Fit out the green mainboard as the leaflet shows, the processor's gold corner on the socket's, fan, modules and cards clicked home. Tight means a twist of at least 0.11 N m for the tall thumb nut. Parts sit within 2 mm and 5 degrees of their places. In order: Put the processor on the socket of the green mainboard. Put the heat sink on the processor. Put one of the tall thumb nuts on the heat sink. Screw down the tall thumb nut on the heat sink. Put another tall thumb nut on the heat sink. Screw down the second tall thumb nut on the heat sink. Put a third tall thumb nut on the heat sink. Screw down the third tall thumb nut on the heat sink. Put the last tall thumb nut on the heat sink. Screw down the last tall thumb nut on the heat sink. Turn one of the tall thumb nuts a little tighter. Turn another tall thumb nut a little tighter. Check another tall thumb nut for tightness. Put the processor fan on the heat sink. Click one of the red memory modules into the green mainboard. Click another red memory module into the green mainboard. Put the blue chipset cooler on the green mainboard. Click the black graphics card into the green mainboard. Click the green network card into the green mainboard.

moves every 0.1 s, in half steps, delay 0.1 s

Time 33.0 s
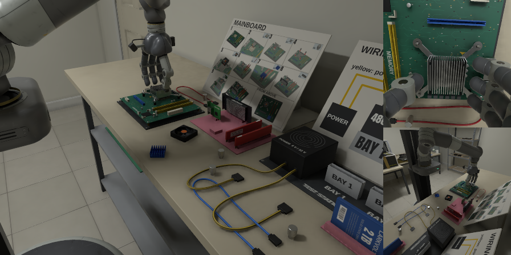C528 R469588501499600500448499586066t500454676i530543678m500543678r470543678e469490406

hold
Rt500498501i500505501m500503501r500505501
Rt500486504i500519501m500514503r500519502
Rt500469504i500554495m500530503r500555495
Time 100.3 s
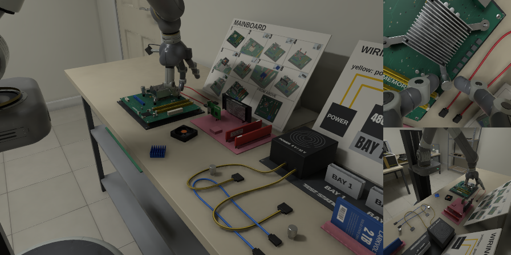C528 R485594497506599516533483593021t500476676i530606670m500520678r470606671e436459428

R504500499501412502500t500505499i500517487m500497500r500518486
R502500499500410500500t500506499m500496500
R502500499500410500500
R503500501501430502500t500502500m500499500r500503498
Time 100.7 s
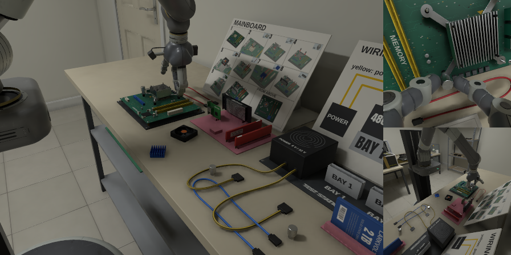C528 R486593497494599516465483592015t500480676i530623659m500518678r470623658e446465420

R503500501501464502500t500503499i500498502m500495498r500498502
R500500500500510500500t500505498i500493506m500491496r500493506
R497500499500558500500t500506498
R497500499500584500500t500506498i500492506m500491497r500492506
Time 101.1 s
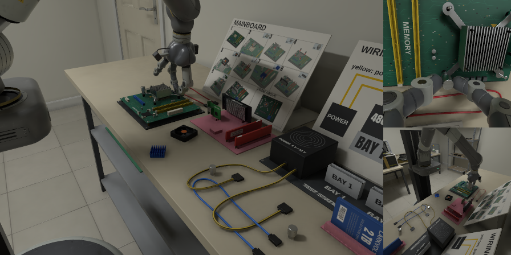C528 R486594497492599515454483587012t500481675i530620661m500516677r470621660e450468418

R496500499500590500500i500492506r500492506
R496498501500588500500i500492506r500492506
R496498501500588500500i500492505r500492505
R496500501499588498500i500492505r500492505
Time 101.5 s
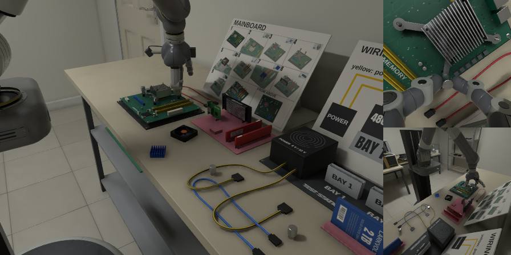C528 R486594496503599517521483596011t500481676i530611667m500516677r470612667e441461424

R497500503499586498500i500492505r500492505
R499498503500586500500t500506498i500492505r500492505
R499498503500586500500i500493504r500492504
R499500504499564498500t500503499i500499500m500497499r500499501
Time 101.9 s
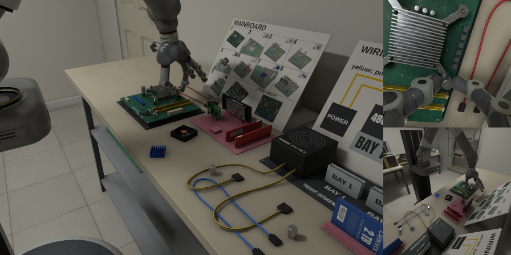C528 R486594496512599511577484562011t500481676i530602673m500516677r470602673e431458433

R499500504499530498500t500500499i500505497m500501500r500505497
R501500502499486498500t500499500m500502500
R503500501500442500500t500497500i500504498m500503500
R502500499500418500500m500503500
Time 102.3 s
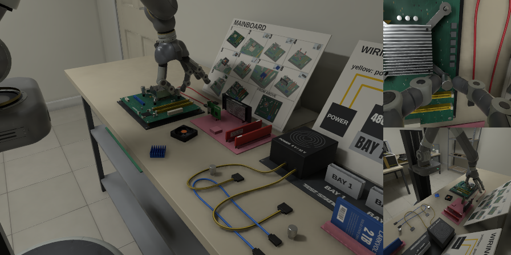C528 R485594497514599509582483555014t500479676i530605671m500517677r470605671e427458437

R503500497500410500500t500498500
R502500499500410500500
R502500499501412502500t500499500i500507495m500501500r500507496
R504500499501412502500i500513491m500502500r500512492e555524453
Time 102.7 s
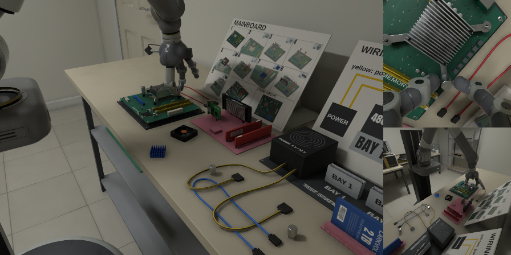C528 R485593497506599516529483594019t500477676i530606671m500520677r470606670e436459428

R504500499501412502500t500505500i500518486m500497501r500517487
R504500501501412502500
R503502501501410502500r500508493
R502502499500436500500t500501499i500503498m500498499
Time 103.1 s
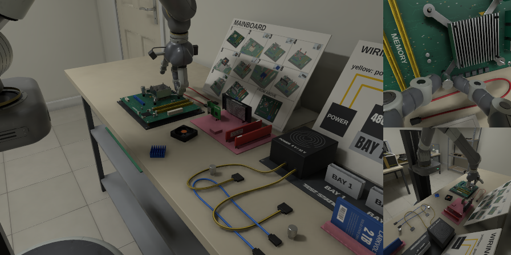C528 R486593497493599515462483591014t500480676i530623658m500518678r470622659e447465420

R500500500500474500500t500503498i500498502m500495497r500498502
R498500501500520500500t500506498i500493506m500490496r500493506
R497500499500564500500t500506498
R497498499500586500500i500492506r500492506
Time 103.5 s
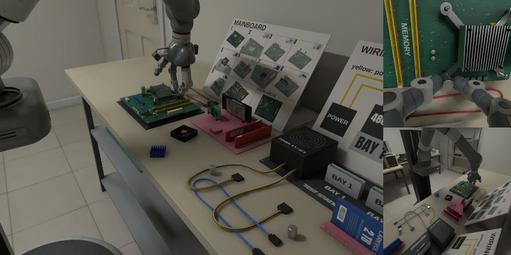C528 R486594497492599515457483589012t500481675i530620660m500516677r470620661e450468418

R498500501500590500500i500492506r500492506
R498500501500588500500t500506498i500492506r500492506
R496498501500586500500i500492505r500492505
R496498501500586500500i500492505r500492505
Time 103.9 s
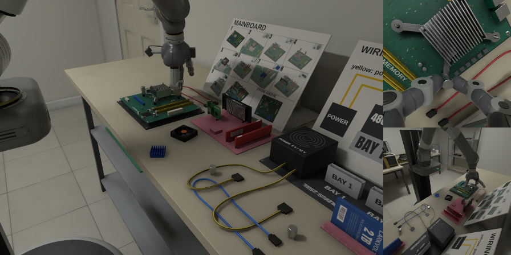C528 R486594496503599516524483596011t500481675i530612667m500516677r470611667e440461424

R497500503499588498500i500492505r500492505
R499500503499588498500i500492505r500492505
R499498504499584498500i500492505r500492504
R499498504499556498500
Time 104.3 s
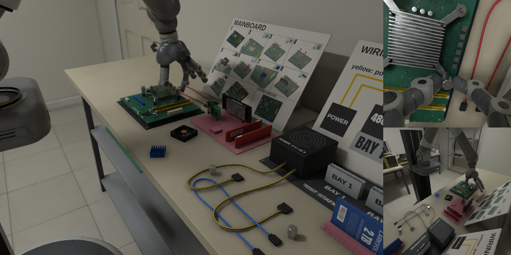C528 R485594496513599510579483559011t500481675i530602673m500516677r470602673e430458434

R501498504501520497500
Ri500499500r500496501
R501500502500498500500
hold
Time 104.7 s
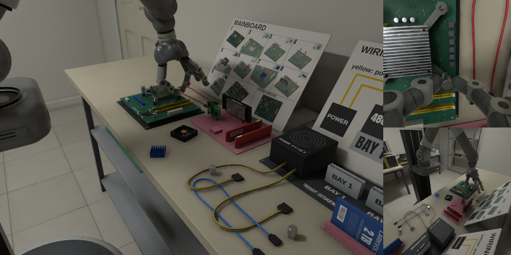C528 R485594496515598508588483544011t500481676i530598675m500516677r470596676e427457438

Rt500505498i500499500m500494498
R501500504500500500500t500502499m500498499r500501500
Rt500499500i500500501m500501500
R501500502500472500500t500498500i500501500m500502500
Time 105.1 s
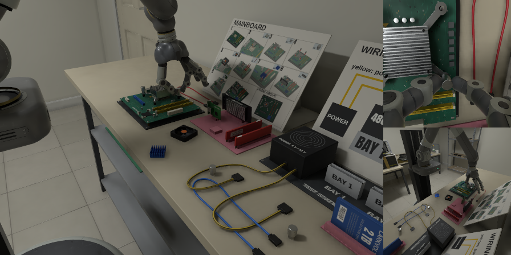C528 R485594496515599508588483544012t500480676i530597675m500516677r470595676e427458438

R500500500500434500500t500497500m500503500
R503500497500416500500m500503500
R503500497500412500500
R502500499500412500500i500509495m500502500r500510495
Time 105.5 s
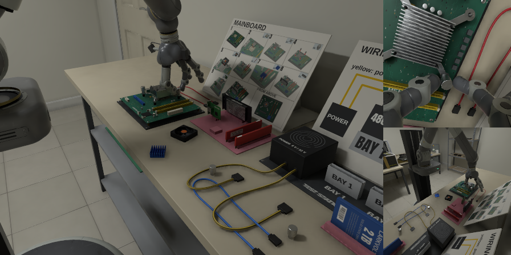C528 R486593497510599514556483581018t500477676i530598675m500519678r470595676e432458432

R502500499501412502500t500499500i500516491m500502500r500517491
R504500499501414502500i500520487r500517490
R504502501501412502500t500505500i500520485m500496500r500522485
R503500501500410500500t500505500m500496500
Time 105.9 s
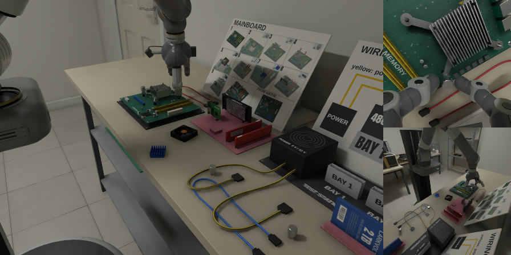C528 R486593497499599517492483598021t500477676i530615665m500521678r470611667e442462423

R503500501500414500500
R502500499501444502500t500501500m500501500
Rt500502499i500501499m500496499r500500499
R498500501500530500500t500505498i500496503m500491497r500496503
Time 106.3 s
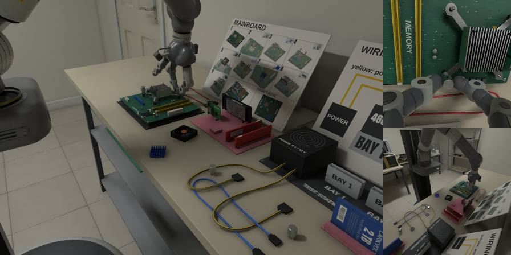C528 R486593497490598514444483581015t500480676i530623659m500518678r470623659e450468418

R496500499500572500500i500492506r500492506
R497500499500588500500i500491507m500493497r500492506
R497500499500590500500t500505498i500494504r500495504
R496500499500588500500i500498502r500498501
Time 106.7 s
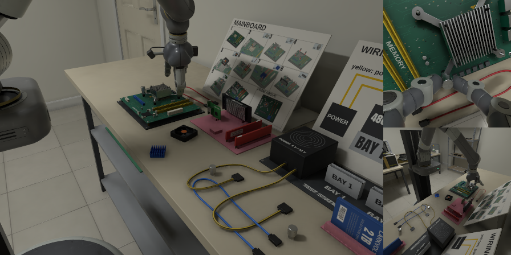C528 R486594497498599517493483598011t500481675i530610669m500516677r470610669e445464421

R496500501499586498500t500506498m500492498
R497498503499586498500i500501499r500500499
R497498503500588500500
R499500503500588500500i500498501r500504497
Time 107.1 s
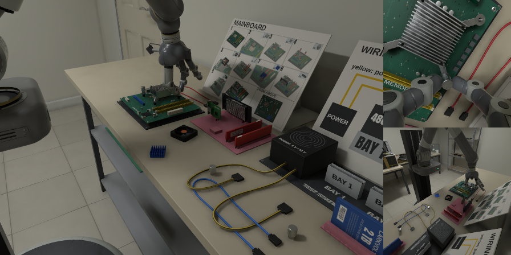C528 R486594496510599514557483580011t500481675i530608670m500516677r470603673e434459430

R499500504499580498500t500505499i500498501m500494498r500504497e466498540
R499500504499552498500t500502499i500499500m500498499r500502499
R501500502500514500500t500499500i500501499m500501500r500502499
R501500502500466500500t500498500i500502499m500503500r500502499
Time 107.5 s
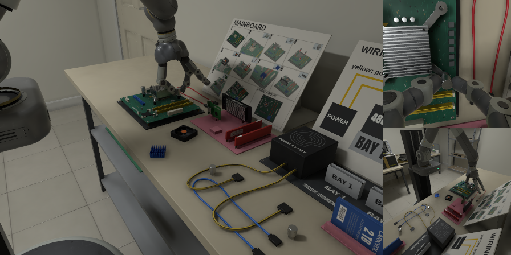C528 R485594496515599508588483544012t500480676i530606671m500516678r470602674e427458437

R501500502500428500500t500497500m500504500
R502500499500414500500
R503500497500412500500t500498499i500502499m500503500r500503498
R503500497500412500500
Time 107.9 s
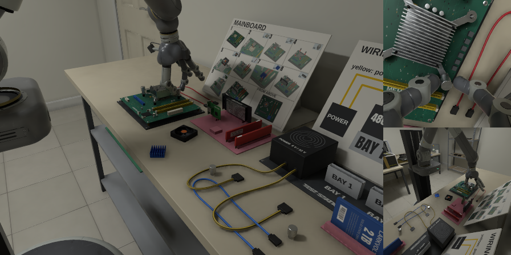C528 R485593497509599514554483583019t500477676i530608670m500519678r470603673e432458431

R504500499501412502500t500499500i500507495r500509494
R503502501501412502500i500508493m500501500r500515489
R503502501501412502500t500504501i500514489m500496501r500520485
R502500499500412500500
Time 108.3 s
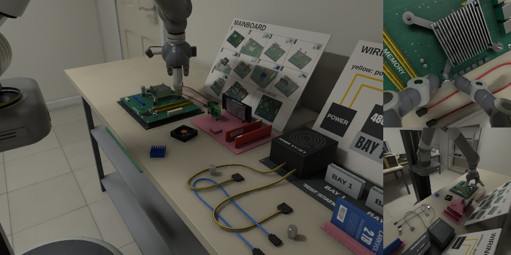C528 R486594497498599517488483598021t500476676i530615665m500521678r470612667e443463422

R504500499500418500500t500505500
R503500501501450502500t500502499m500497499
R500500500501490502500t500504498i500498502m500493497r500501499
R497500499500540500500t500507497i500493506m500488495r500496503
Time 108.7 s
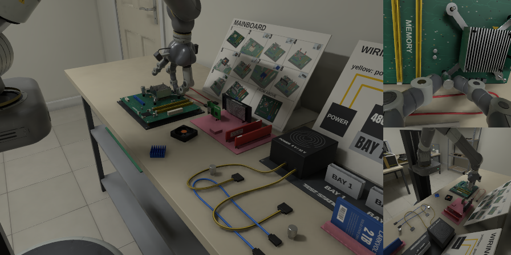C528 R486594497490598514444483581014t500480676i530624657m500517678r470622659e451468418

R497500499500578500500m500489496r500492506
R497498499500590500500i500492507r500492507
R497498499500590500500i500492506m500491497r500494504
R498498501499588498500i500492506r500497502
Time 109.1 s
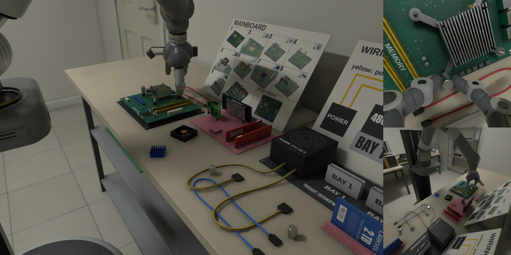C528 R486594497499599517497483598011t500481675i530617664m500516678r470611668e444464421

R496498501499586498500i500493505r500496502
R496498501500586500500r500494504
R499498503500586500500
R499498503499588498500r500494503
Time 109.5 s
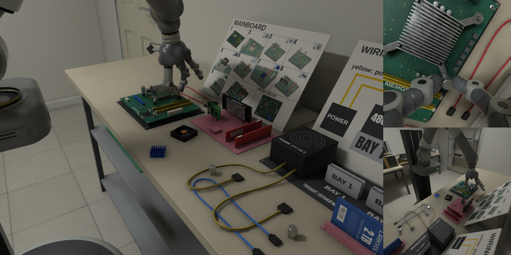C528 R486594496509599514560483578011t500481675i530607671m500516678r470606671e434459430

R499498503499578498500t500504499i500501499m500494498r500498501
R499498504499544498500t500501500i500501500m500499500r500502499
R501498502500504500500t500499500m500501500r500504498
R501500502500458500500t500498500m500503500r500503498
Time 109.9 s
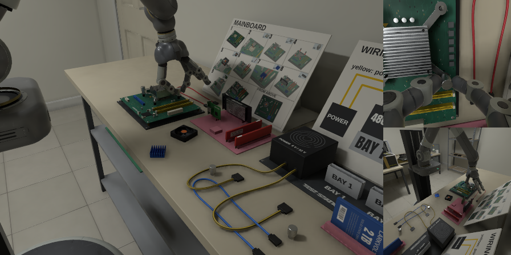C528 R485594496515599508588483544012t500480676i530605672m500516678r470605672e426458438

R503500501500424500500t500497500m500504500
R503500497500412500500i500499501
R503502497502410499500t500498499i500498502
R502502499501412502500i500503498m500502500r500504498
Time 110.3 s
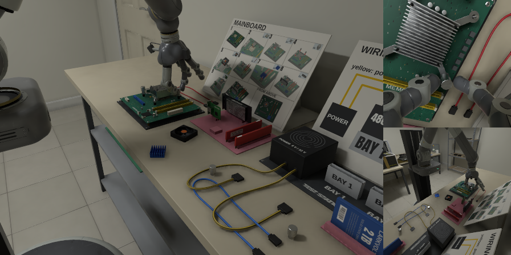C528 R486594497509599514551483585019t500477676i530607671m500520678r470606671e432458431

R502500499501412502500i500511492r500511493e553522453
R504500499500412500500t500500501i500517487m500498500r500517487
R504500499500412500500t500503501i500516487m500495500
R503500501501412502500r500509492
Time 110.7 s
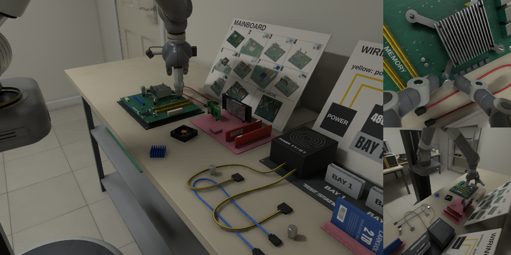C528 R486593496498599517485483597020t500476675i530618663m500520678r470618663e443463422

R503500501501424502500t500505500m500496500
R502500499500456500500t500501500m500499500
R500500500500500500500t500502499i500498502m500494498r500502498
R497500499500550500500t500504498i500493506m500489496r500499501
